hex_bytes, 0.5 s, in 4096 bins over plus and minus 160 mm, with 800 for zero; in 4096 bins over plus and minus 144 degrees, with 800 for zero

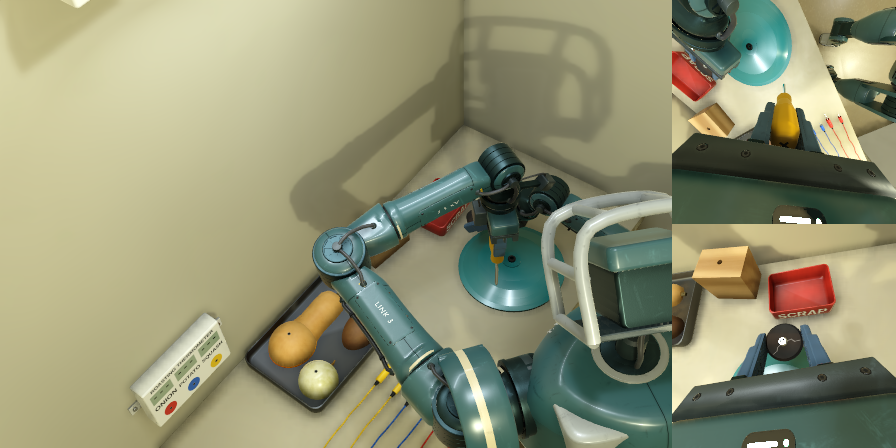R 127 1470 1143, -61 71 35, 51 1 86, 45. L 144 1311 959, 0 100 0, 8 0 -100, 27. Base. Camera 1552, -9 78 61, 99 11 0

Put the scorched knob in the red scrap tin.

B24992BA27AA806855A88800800800800800800FFF800800800
